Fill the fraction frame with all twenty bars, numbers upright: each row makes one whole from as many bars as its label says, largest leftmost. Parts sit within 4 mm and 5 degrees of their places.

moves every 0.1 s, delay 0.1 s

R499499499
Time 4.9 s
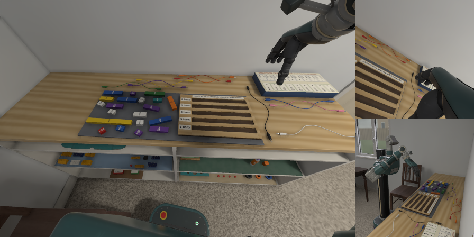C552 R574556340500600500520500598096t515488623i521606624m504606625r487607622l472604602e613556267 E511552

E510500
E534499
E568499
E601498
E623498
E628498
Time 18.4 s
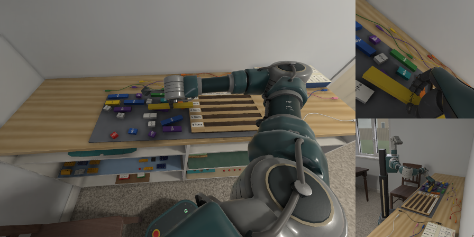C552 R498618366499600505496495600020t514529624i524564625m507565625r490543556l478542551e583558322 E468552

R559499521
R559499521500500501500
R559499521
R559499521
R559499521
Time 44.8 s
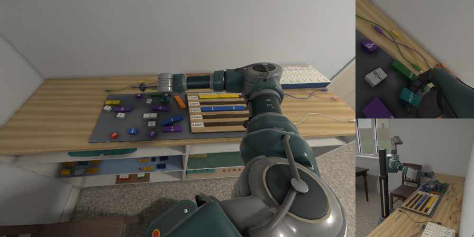C552 R483628384500600505492495600023t515527625i524565626m507566626r490540566l478539560e562563333 E468552

R500487498t501517495i499491497m499494497r500500497l501500497
R500479498t502522493i498489496m499491496
R500477498t502520494r500500497l501500497
R500483499t502520494i498488497m500491497r500500497l501501497
R500493499r500500497
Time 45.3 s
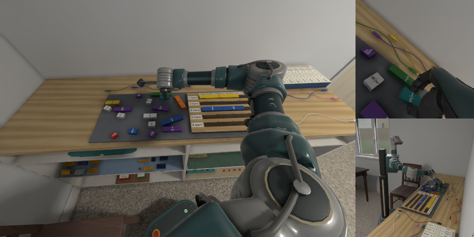C552 R482620384500600505492495600021t515528624i523564625m506565624r490540562l479539556e564560333 E468552

Rr500500497l500500498
Ri499489496r500500497l500500498
R502499499
R514496497
R529494495t503521493r500501498l500501499
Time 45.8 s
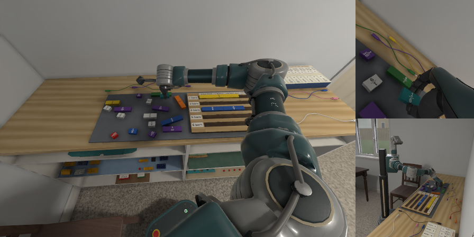C552 R483619384501600505492495600021t515528624i524563625m506564625r490540558l479540553e565559332 E468552

R547494492
R558496490
R564499489500501500500r499501499l500501499
R563499489
R563500490
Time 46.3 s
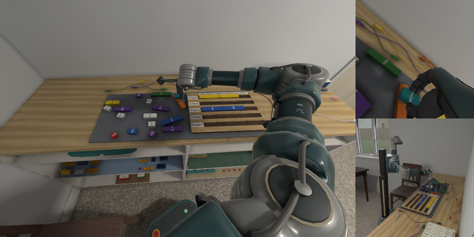C552 R509618380500600506493494600020t515529624i524564625m506565625r490541557l478541551e589557317 E468552

R563500490500500501500r500502499
R564500490500501501500
R564499489
R563499490e529494452
R563499490e525496451
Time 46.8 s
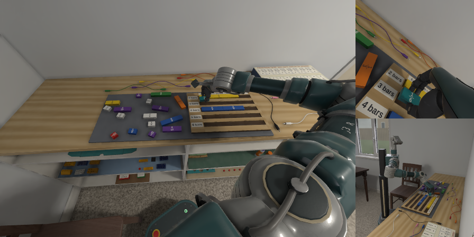C552 R542618375500600506494494600020t515529624i524564625m506565625r490543556l478541551e608553293 E468552

R563499490500501500500e521496451
R564499490e516495455
R564500490
R562500490
R557502491500501500500
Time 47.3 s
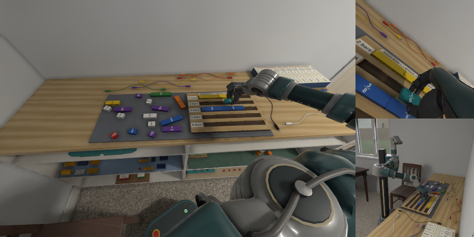C552 R575618371500600506494494600020t515529624i524564625m506565625r490543556l478541551e615550271 E468552

R549505492
R536509494
R524509496e501501493
R511506498
R503502499
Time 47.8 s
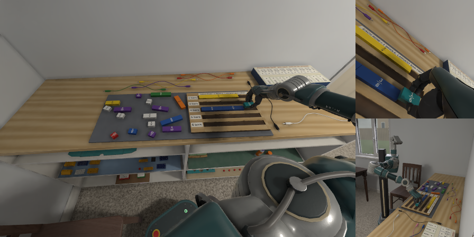C552 R595621368500600506495494600020t515529624i524564625m506565625r490543556l478541551e616548264 E468552

hold
hold
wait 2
R497500500
hold
hold
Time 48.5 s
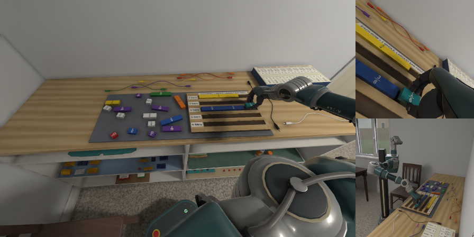C552 R595621368500600506495494600020t515529624i524564625m506565625r490543556l478541551e616548265 E468552

hold
R499503499501501500500
R499507499
R499509499
R498507499
R498506499
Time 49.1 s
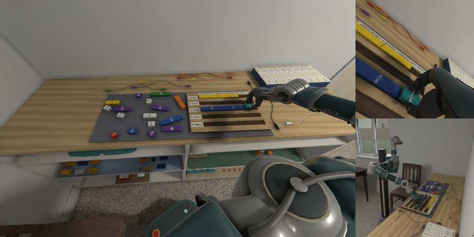C552 R595624368500600506496494600020t515529624i524564625m506565625r490543556l478541551e616549266 E468552

R497504499t502516496i499491498m500494498
R496502499t501505499i500497499m500498499
R495502500t500499500i500501500m500501500
R495502500t500499500i500501500m500501500
Rt501498500i500502500m500502500
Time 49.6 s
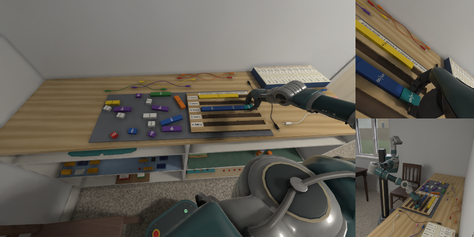C552 R594625368500600506496494600023t514527624i524565626m507566625r490543556l478541551e616549266 E468552

R498500500t502497500i500502500m500502500
R498498500t502496500i500503500m500503500
R499491501t502496500m500501500
R499484500t501498500
R499487499i500502499m500501500r500499502l501498502
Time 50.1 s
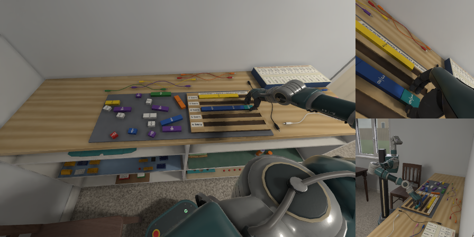C552 R593623368500600506496494600030t515523624i524568626m507569625r490543556l478541551e616548265 E468552

Rt500501500r500498506l500498505
Rt500501501i500501500r500498504l500499504
R499499500r500497504l500500503
R497498499t500499500i500501500m500501500r500498504
R485495497500499500500l500500502e500503501
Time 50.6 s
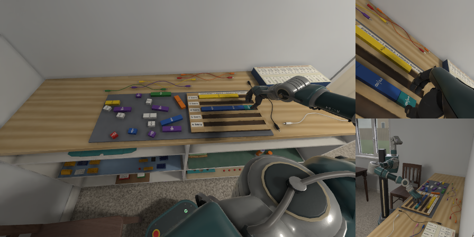C552 R593621368500600506496494600031t515524625i524570625m507570625r490540562l478540556e616548265 E468552

R469493494500497500500e500504502
R452494491500495500500r500501502l500500502e500505505
R440497488500494500500e499506510
R435499487500494500500l501500502
R434500487499493500500
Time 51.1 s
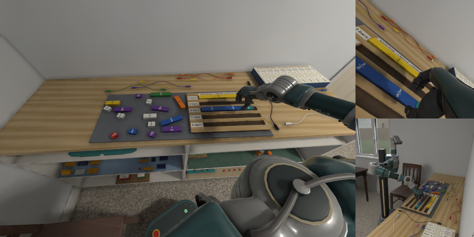C552 R573619364499600507489493599033t515523624i524571625m507571625r490540565l478540558e615550268 E468552

R434499487499493500500
R434500487499493500500
R434500487500494499500
R435500487500494499500
R435500486499493500500
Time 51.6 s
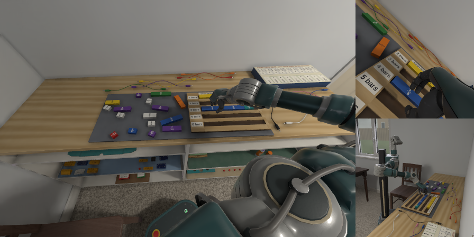C552 R539618358499600506478494597033t515523624i524571625m507571625r490540566l479540559e610552287 E468552

R435500486499493500500
R434499487500493500500
R435500487500494500500e463507552
R441501488500494500500e462504547
R450503489500495500500e462501539
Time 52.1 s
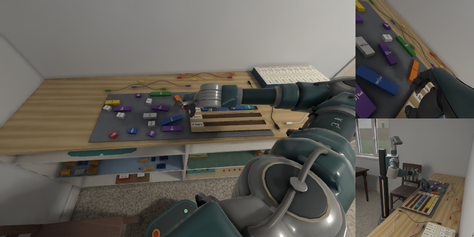C552 R507619352499600505467495594033t515523624i524571625m507571625r490540566l479540559e594557313 E468552

R464505491500496500500e472503526
R475505493
R488504496500499500500
hold
R500500499
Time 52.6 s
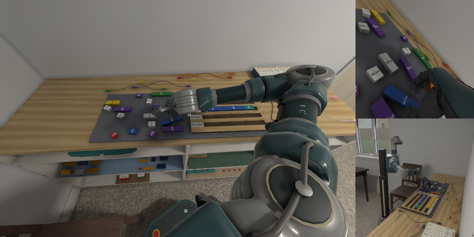C552 R493621349499600505463495593033t515523624i524571625m507571625r490540566l479540559e584558321 E468552

hold
hold
hold
R500499499
R501499498
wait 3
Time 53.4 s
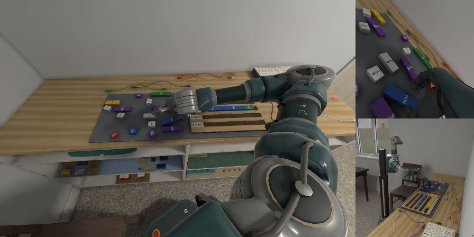C552 R493621349499600505462495593033t515523624i524571625m507571625r490540566l479540559e584558321 E468552

R499509500
R499518500500499500500
R499519500
R500513499t500502500i500498500m500498500
R499505499t500504500i500496500m500496500
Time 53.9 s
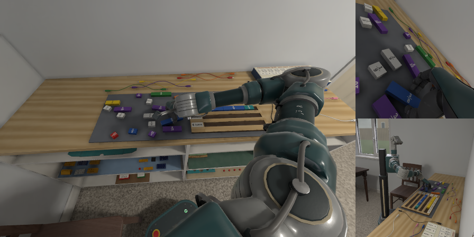C552 R493627349499600504462496592033t515523624i524571625m507571625r490540566l479540559e583560322 E468552

Rm500496500
Rt500503500i500496500m500496500
R500497499t500503500i500496500m500496500
R500493499i500496500m500496500
R500487499i499500500m500499500
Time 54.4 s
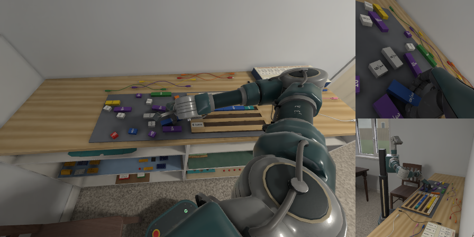C552 R493628349499600504462496592024t516526624i524565625m507565625r490540566l479540559e584559322 E468552

R499480499t501511497i499497499m499496498r500500498l500500498
R499477499t501519494i498493497m499493496r500500497
R500483499t501520494i499491497m499491496r500500497l501500497
Rt501519494i499490497m500490496r500500497
Rm500490497r500500497l501501498
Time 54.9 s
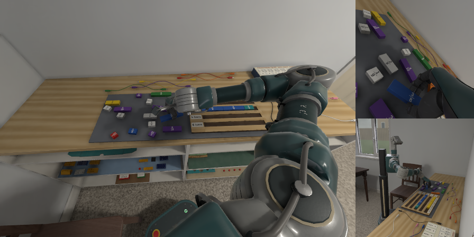C552 R493619349499600504462495592021t515529624i523565625m506564625r490540563l479540557e585557321 E468552

Rr500500497l500500498
R501499498r500500497l500500498
R512497500500502500500
R526494501501505500500r500501497l500501498
R541494503501507501500
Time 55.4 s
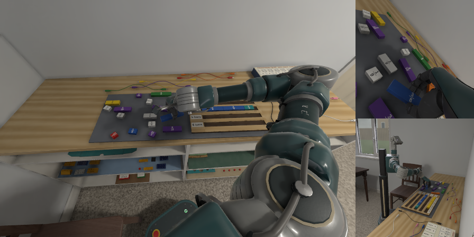C552 R496619350499600504463495593021t515529624i524565625m507564625r490540559l479540554e589557317 E468552

R551496503500509501500
R556499504500510500500r499501499l500501498
R556499503501510500500
R556500503501510500500
R556500503500510500500r500502499e527496451
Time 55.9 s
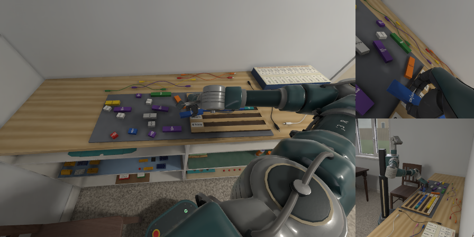C552 R522618352499600506479494598021t515529624i524565625m507564625r490541556l478542551e607554295 E468552

R551503504500509500500e520497457
R544505503501508500500e516500463
R532508502501506500500e509499475
R521508501500504500500e504498485
R510506500
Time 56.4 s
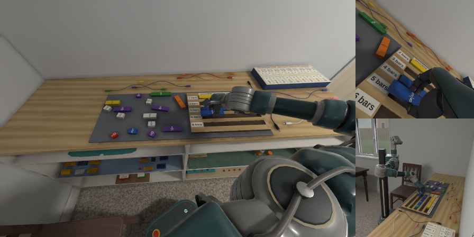C552 R544620354499600507492493599021t515529624i524564625m507564625r490543556l478542551e613553279 E468552

hold
hold
hold
R499503500
R499507500501499499500
R499509500
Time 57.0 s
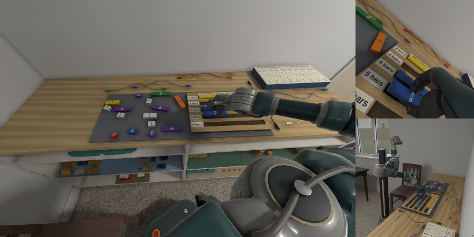C552 R546622354499600506493494600021t515529624i524564625m507564625r490543556l478542551e613552280 E468552

R499508499
R499506499
R498504499t500515496i499493498m499493497
R498502499t500505499i500498500m500497499
Rt500499500i500501500m500501500
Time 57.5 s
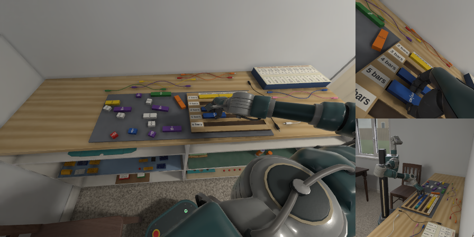C552 R546625354500600507492493599021t515528624i524565625m506564625r490543556l478542551e613552281 E468552

Rt501499500i500501500m500501500
Rt500498500i500502500m500502500
Rt501497500i500502500m500502500
Ri500502500m500502500
Rt501497501i500500499
Rt501496501
R499501499
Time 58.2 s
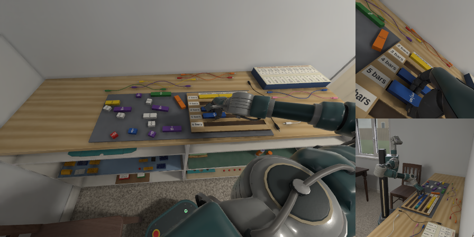C552 R546625354500600507492493599026t515527623i524567624m506568625r490543556l478542551e613552281 E468552

Rt501496501i500500501
R499500500t501495501
R499497500
R499490500
R500484500t500499500m500502500r500499501l500499501
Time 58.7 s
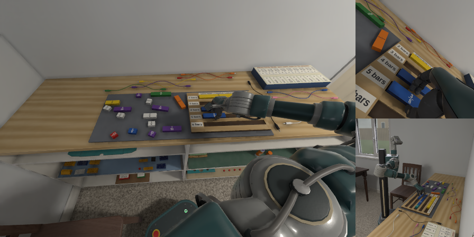C552 R546624354500600507492493599030t516522624i524567625m506568625r490543556l478542551e613552281 E468552

R500487499t500501500i500501500r500499502
Ri500502500r500498506l500499504
Rr500499504l501499504
Rt499501500l501499506
R497499500500501500500t499500500i500502500m500501500r500498503
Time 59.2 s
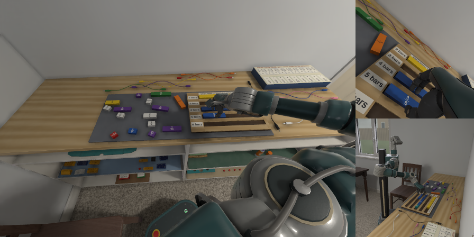C552 R546621354500600507492493599031t516523624i524569625m506570625r490541561l479540556e613552279 E468552

R486496500500503500500r500498503l500499504
R472493501500505500500r500499503l500500502
R455494502500508500500r500500502l500500501
R444497502500510500500
R438499500500512499500r500501501
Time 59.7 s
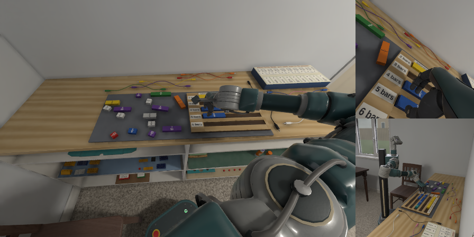C552 R530618355500600507503493600033t515523624i524571625m506571625r490539565l478539559e605554298 E468552

R438499498499512499500r500501501e447506569
R438499495499512500500e440504562
R439499493500512500500e434502555
R439500490500512500500e428505547
R439499489500512500500
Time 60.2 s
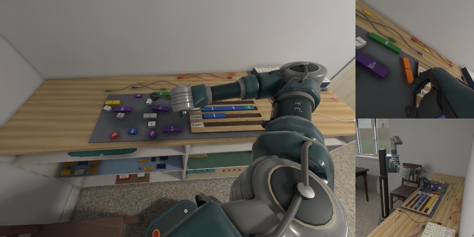C552 R499619353501600506525494597033t515523624i524571625m506571625r490540566l478539559e573557329 E468552

R439499486500512500500
R438500484500511500500e421496523
R438500482500511500500e418481516
R439498481500512500500
R440498478500512500500
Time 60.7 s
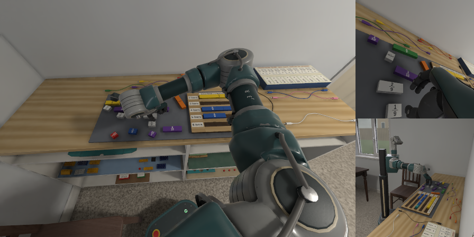C552 R468619346502600505544494589033t515523624i524571625m506571625r490540566l478539559e533554339 E468552

R441500476499512501500
R441500474500512501500
R441500473500512500500
R445501473500510500500
R453503475500509501500
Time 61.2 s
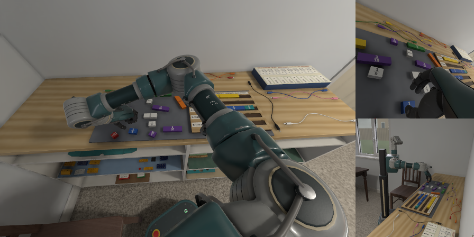C552 R438619333503600504562495578033t515523624i524571625m506571625r490540566l478539559e499559332 E468552

R466505480500507501500
R478506486500504501500
R489504493
Re484450490
R500500500500500500500
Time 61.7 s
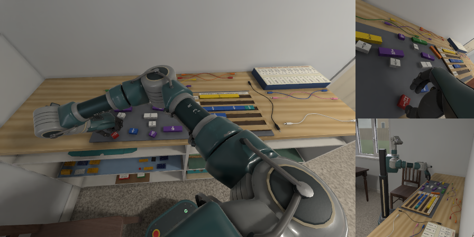C552 R428621327503600503567496574033t515523624i524571625m506571625r490540566l478539559e488561326 E468552

hold
hold
hold
hold
R500509497500499500500e498494499
R500518496500497500500e496492498
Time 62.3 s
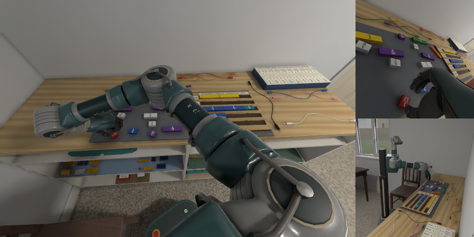C552 R428622327503600503567496574033t515523624i524571625m506571625r490540566l478539559e487561326 E468552

R500518497e494494497
R500512498t500503500i500498500m500497500e497496498
Rt500505500i500496500m500495500e496494498
Ri500496500m500495500
Rt500504500i500496500m500495500
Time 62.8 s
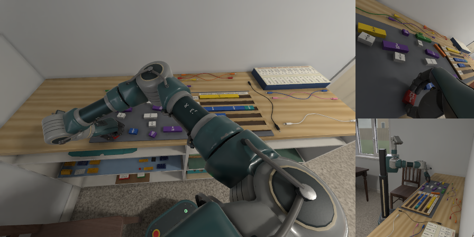C552 R428628327503600503565496576025t515527624i524568625m506567625r490540566l478539559e486557325 E468552

R500499499t500504500i500496500m500496500
R500494499t500503499i500499500m500498499e500493500
R500487499t501511497i499496499m500495498r500500498l501500499e499485500
R500480499t502519494i499493498m499492496r500500497l501500497
R500477499t502521493i499491497m499490496r500500497e498475498
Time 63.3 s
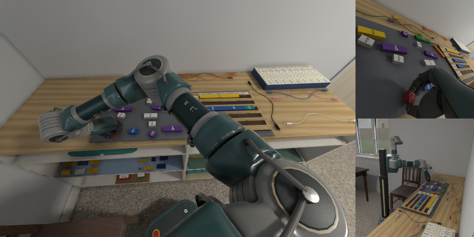C552 R428624327502600503565496576021t515529624i524566625m506565625r490540564l479539558e485553325 E468552

R501484499t501521493i499489497m499489496r500500497l501500497e499478498
Rr500500497
R500499499r500500497l500500498
Ri498490497r500500497l500500498
hold
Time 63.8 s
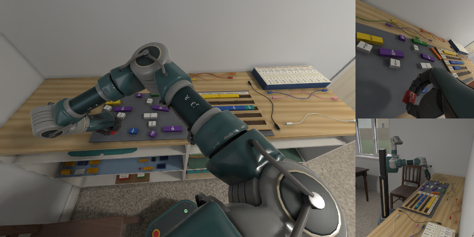C552 R428619327503600503565496576020t515529624i524565625m506565625r490540560l479539554e485547324 E468552

Rr500501498l500501498
R506498500500502500500e502495501
R518496503500507500500e510487505
R533494508500513500500r499501499l500501499e520487511
R546496510500518500500e532491517
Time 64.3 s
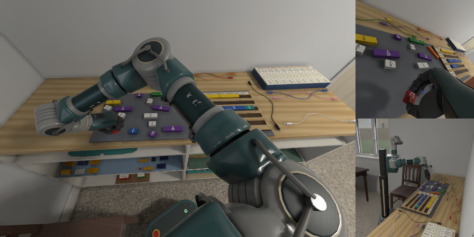C552 R434618328503600503572496569020t515529624i523565625m506565625r490541557l479541552e489543327 E468552

R556498513500521500500e537486517
R563499514500524499500r500501499l500501499e540476514
R566498515500526499500e544478513
R566499515500526499500e550489514
R566500515500526499500e555497513
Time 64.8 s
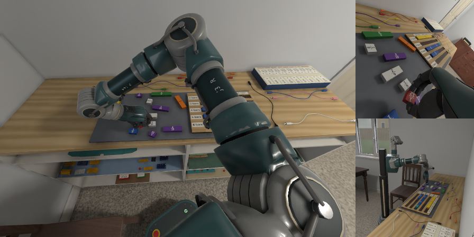C552 R465618336503600502594496534020t515529624i523565625m506565625r490542556l478542551e511535334 E468552

R567500515500526499500
R566499514500526499500
R566499514500526499500
R565499514500526499500
R565499515500526499500
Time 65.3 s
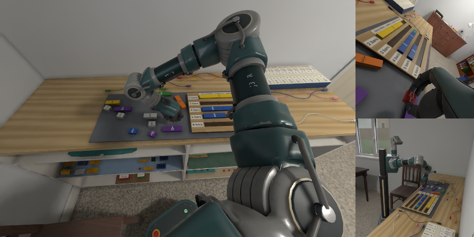C552 R499618344504600500599496489020t515529624i523565625m506565625r490542556l478542551e543535337 E468552

R565499515500525499500
R566499515500525499500
R566499514500525499500
R566500514500526499500
R565499515501526499500
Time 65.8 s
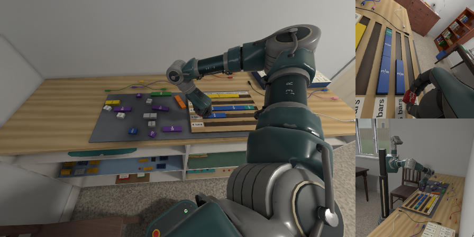C552 R533618351504600497584495447020t515529624i523565625m506565625r490542556l478542551e572541328 E468552

R565499515501526499500
R565499515500525499500
R566500515500525499500e527510480
R566500515500525499500e521512484
R565499515501525499500
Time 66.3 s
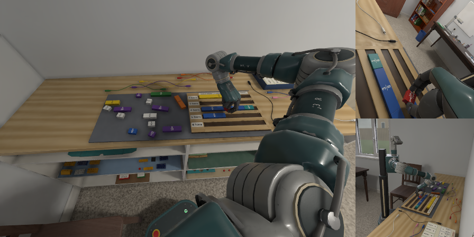C552 R567618360503600495552494415020t515529624i523565625m506565625r490542556l478542551e589547317 E468552

R564499514500525499500
R561499514501524499500
R555500513501521499500
R547502511501518499500
R535503508500514499500
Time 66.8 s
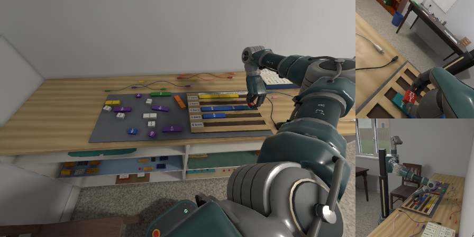C552 R597619366501600494514494401020t515529624i523565625m506565625r490542556l478542551e590550316 E468552

R524504506500509499500t501520494r500501499
R513503503501505499500
R505501501
hold
R499499498
